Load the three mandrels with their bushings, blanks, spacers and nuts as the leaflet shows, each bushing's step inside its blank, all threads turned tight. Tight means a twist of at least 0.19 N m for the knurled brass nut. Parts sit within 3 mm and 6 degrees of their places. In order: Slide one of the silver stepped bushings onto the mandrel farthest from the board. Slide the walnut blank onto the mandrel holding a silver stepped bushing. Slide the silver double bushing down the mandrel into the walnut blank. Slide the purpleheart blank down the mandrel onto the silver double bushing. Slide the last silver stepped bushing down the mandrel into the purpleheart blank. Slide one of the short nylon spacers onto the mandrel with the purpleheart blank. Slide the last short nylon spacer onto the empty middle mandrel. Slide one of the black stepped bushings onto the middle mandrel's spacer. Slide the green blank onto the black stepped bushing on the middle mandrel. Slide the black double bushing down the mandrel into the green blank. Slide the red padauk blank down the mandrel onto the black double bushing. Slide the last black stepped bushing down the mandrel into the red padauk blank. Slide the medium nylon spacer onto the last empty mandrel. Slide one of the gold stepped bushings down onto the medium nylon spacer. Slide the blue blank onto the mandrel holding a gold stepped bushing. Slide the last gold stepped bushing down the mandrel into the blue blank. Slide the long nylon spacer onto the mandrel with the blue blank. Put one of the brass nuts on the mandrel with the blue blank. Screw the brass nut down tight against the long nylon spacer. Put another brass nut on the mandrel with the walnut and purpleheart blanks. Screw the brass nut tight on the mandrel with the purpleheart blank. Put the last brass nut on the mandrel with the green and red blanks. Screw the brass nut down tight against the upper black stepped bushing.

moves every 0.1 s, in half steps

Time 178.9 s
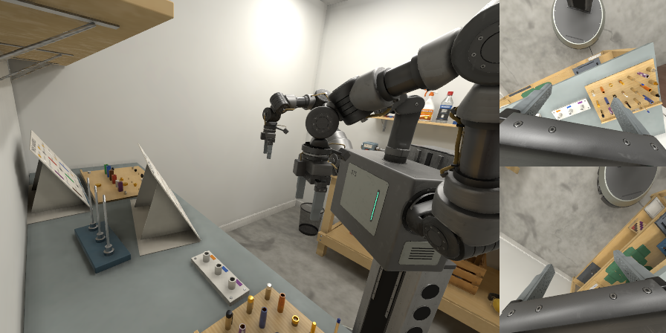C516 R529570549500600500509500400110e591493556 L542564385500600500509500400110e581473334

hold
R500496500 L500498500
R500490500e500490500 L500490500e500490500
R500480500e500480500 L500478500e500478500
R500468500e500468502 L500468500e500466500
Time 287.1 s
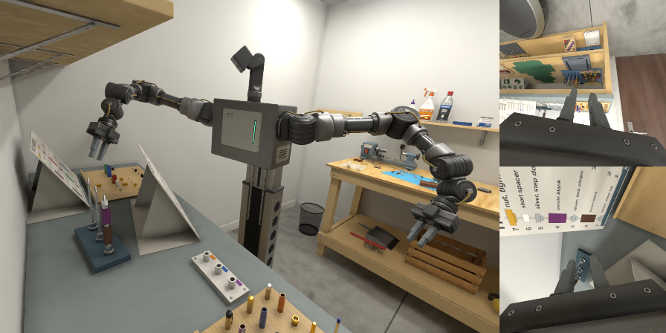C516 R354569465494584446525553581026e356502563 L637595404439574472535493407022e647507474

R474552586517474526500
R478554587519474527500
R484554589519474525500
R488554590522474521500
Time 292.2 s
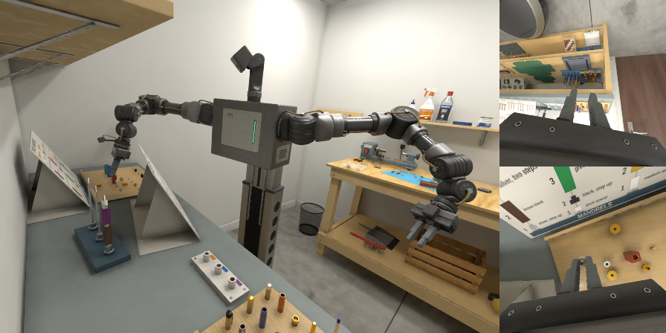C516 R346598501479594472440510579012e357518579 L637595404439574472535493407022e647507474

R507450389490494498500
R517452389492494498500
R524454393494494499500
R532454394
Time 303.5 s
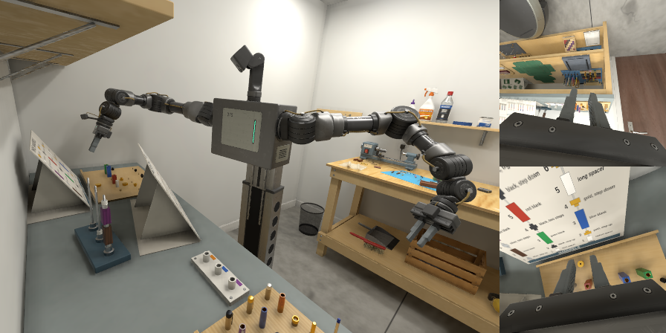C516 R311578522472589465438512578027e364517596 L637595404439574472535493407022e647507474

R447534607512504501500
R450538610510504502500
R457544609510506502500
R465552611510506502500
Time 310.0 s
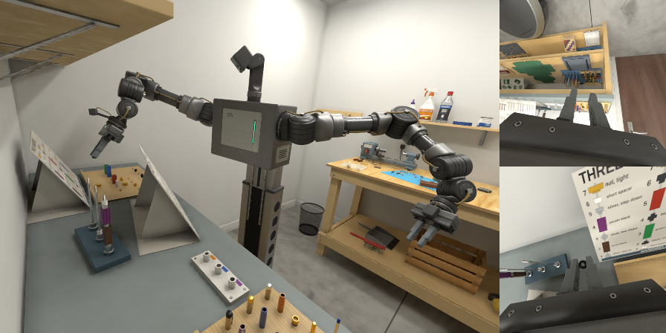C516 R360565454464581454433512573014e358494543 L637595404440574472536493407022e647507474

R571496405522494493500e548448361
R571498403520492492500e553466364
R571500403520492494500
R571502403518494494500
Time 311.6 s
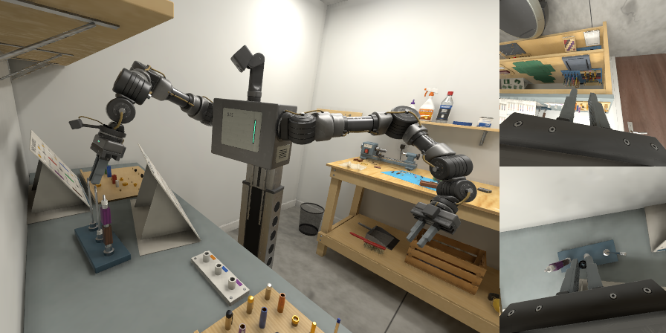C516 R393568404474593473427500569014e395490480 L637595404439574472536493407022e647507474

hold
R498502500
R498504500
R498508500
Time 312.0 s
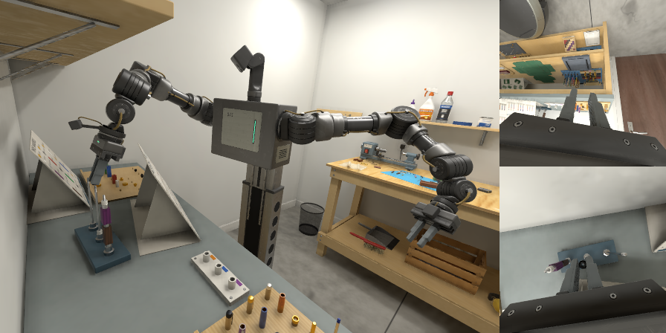C516 R392568404474593473427500569014e395491480 L637595404439574472536493407022e647507474

R500510500
R500512500
R500512500
R500510500
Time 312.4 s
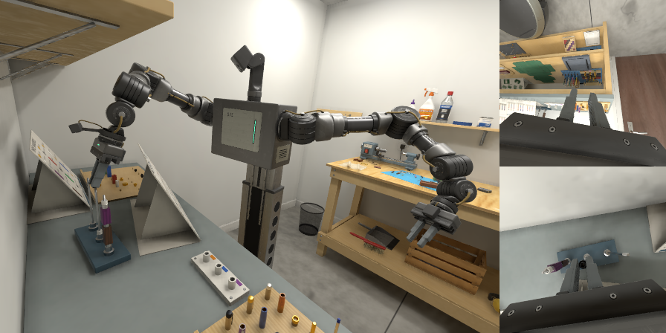C516 R392571404474593473427500569014e395492480 L637595404439574472536493407022e647507474

hold
hold
hold
R500518500
R500538500
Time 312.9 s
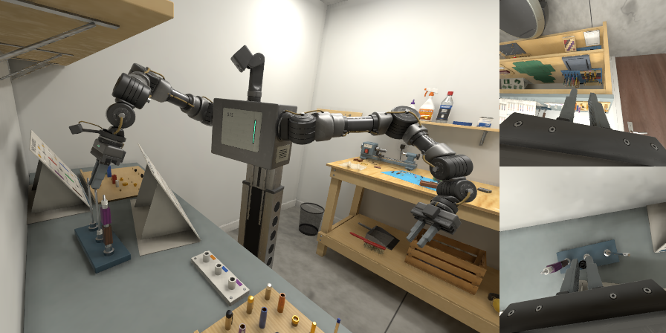C516 R392572404474593473427500569014e395493480 L637595404439574472535493407022e647507474

R500568500e493534494
R500584500
R500596500
R500596500
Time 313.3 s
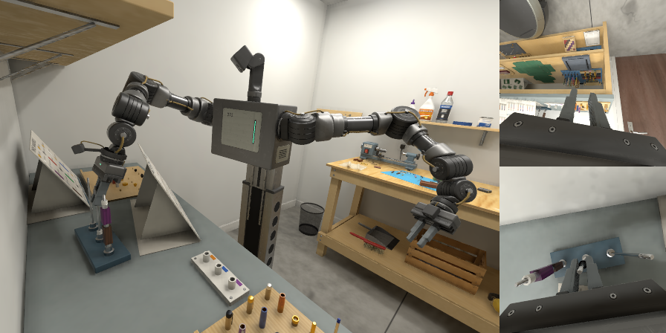C516 R392587404474593473427500569014e394502478 L637595404439574472536493407022e647507474

R500594500
R500586500
R500564500
R500542500
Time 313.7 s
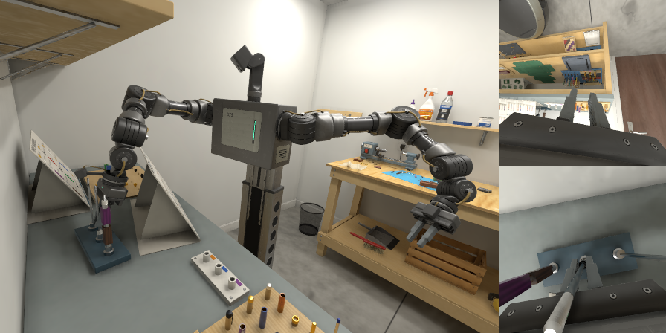C516 R392603404474593473427500569014e394513475 L637595404439574472536493407022e647507474

R500518500
hold
R500500500
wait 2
R500500500500500500510
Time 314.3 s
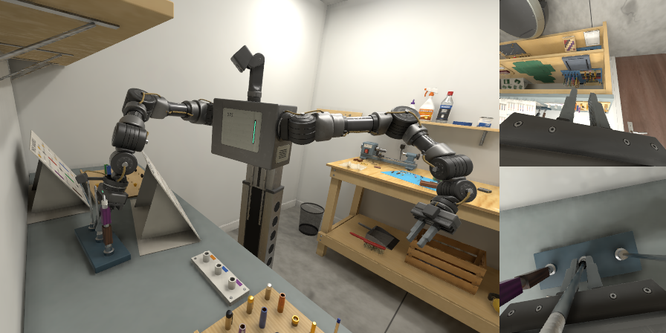C516 R392606404474593473427500569014e394515475 L637595404439574472536493407022e647507474

hold
hold
hold
R500490500
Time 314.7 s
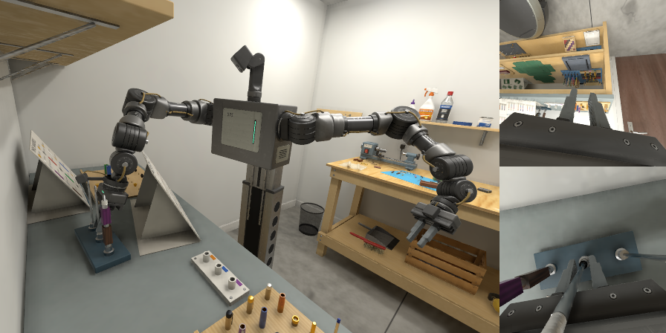C516 R392606404474593473427500569024e394515475 L637595404439574472536493407022e647507474

R500472502
R500454502
R500446502
R500444500
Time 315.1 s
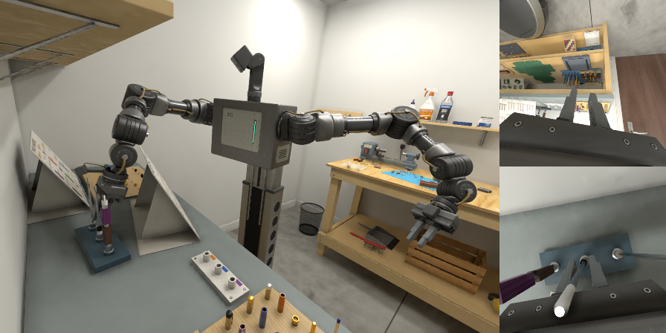C516 R392599404474593473427500569024e393510476 L637595404439574472536493407022e647507474

R500444500
R500444500
R500444500e505460507
R500444500e506458508
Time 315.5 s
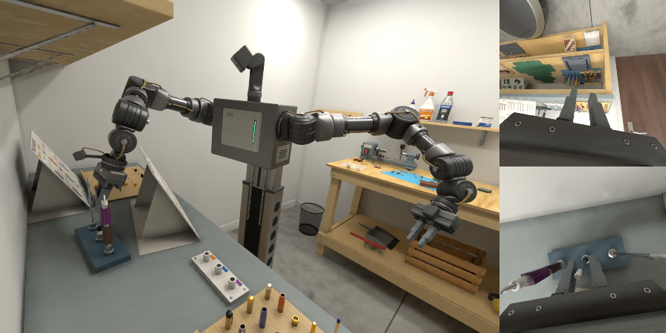C516 R393588404474593473427500569024e393503478 L637595404439574472536493407022e647507474

R498444500
R500444500
R500444500
R500444500
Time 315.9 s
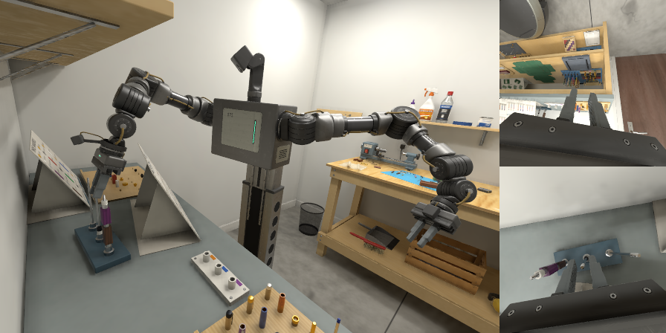C516 R393577404474593473427500569024e395495479 L637595404439574472536493407022e647507474

R498446502
R498448502
R497452503
R485462513500500500508
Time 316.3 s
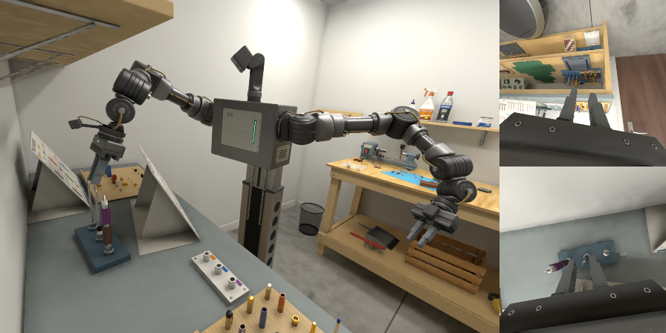C516 R392567404474593473427500569024e396490481 L637595404439574472536493407022e647507474

R466478531
R444492555
R427500576
R418506590500498500500e424490583
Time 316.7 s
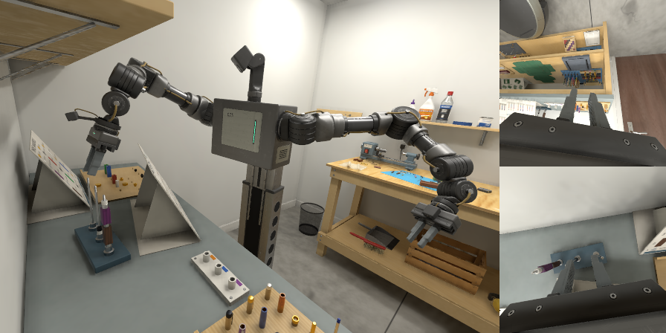C516 R385564411474593473427500569032e386487490 L637596404439574472535493407022e647507474

R421508597
R424510600502498502500
R428514599502498502500
R428516599501498504500
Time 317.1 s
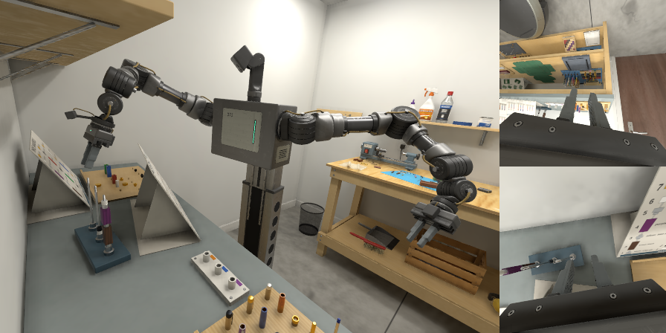C516 R370566430473592472426499568032e372487508 L637595404439574472535493407022e647507474

R429518603
R446514582500498502500
R471508545
hold
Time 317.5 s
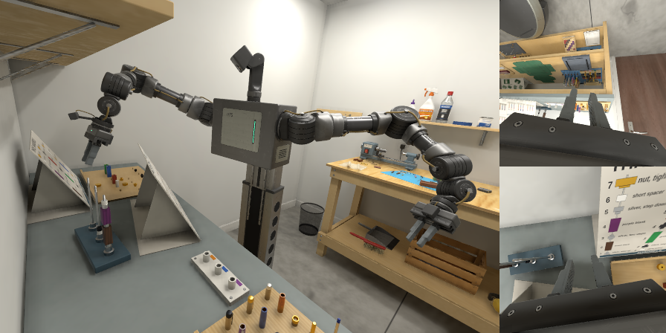C516 R357569448472592471425498566032e364489525 L636595405439574471535493407022e647507474

hold
R503500497
hold
hold
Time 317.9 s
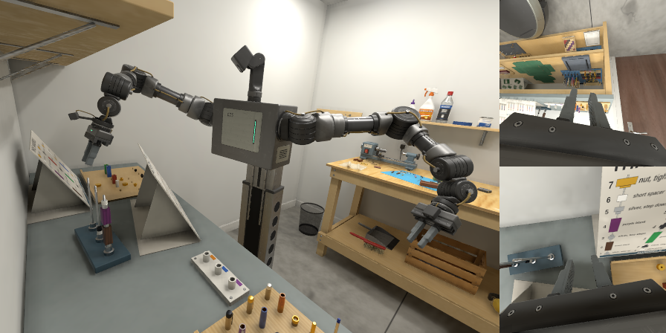C516 R358569448472592472425498566032e364489524 L637596404439574472536493407022e647507474

R497500503
R497500503
hold
hold
